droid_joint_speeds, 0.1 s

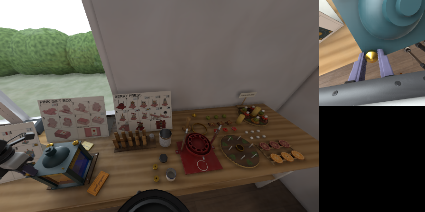R joints -109 98 89 90 82 91 30, 487 496 193, 0 0 -100, -19 -98 0, 25. Torso joints 673. Base. Head -7 39. Camera 255 -10 676, 77 -9 -63, -12 -99 0

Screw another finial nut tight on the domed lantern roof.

[0.00, -0.05, -0.05, 0.00, 0.06, 0.05, 1.85, 0.84, 0.000, 0.000, 0.000, 0.00, 0.00, 0.00]
